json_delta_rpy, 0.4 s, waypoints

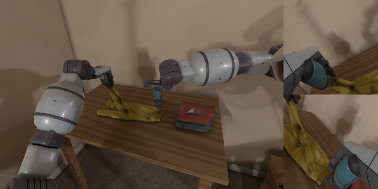R 763 -18 124, 3 0 -100, 98 -19 3, 9, tips 22 43 153, 30 72 154, 6 73 154. L 922 215 211, 34 -20 -92, -78 48 -40, 0, tips 21 -50 154, 30 -68 156, 6 -63 155. Base. Camera 139 238 551, 85 -23 -48, -29 -96 -5

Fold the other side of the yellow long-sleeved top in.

{"right": {"position": {"x": 22.6, "y": 0.6, "z": -16.0}, "rotation": {"roll": -0.1, "pitch": 0.5, "yaw": -5.7}, "grip": 0.10, "thumb": {"thumb_x": 0.1, "thumb_y": -1.0, "thumb_z": 1.2}, "index": {"index_x": 0.1, "index_y": 1.4, "index_z": 0.0}, "middle": {"middle_x": 0.0, "middle_y": 0.6, "middle_z": 0.1}}, "left": {"position": {"x": -5.8, "y": -3.5, "z": 5.1}, "rotation": {"roll": 0.9, "pitch": 2.0, "yaw": -13.5}, "thumb": {"thumb_x": 1.8, "thumb_y": -18.5, "thumb_z": -6.1}, "index": {"index_x": -1.1, "index_y": 13.2, "index_z": -4.9}, "middle": {"middle_x": 0.5, "middle_y": 6.6, "middle_z": -3.4}}, "base": {"forward": 0.0, "left": 0.1, "turn_left": 0.0}}
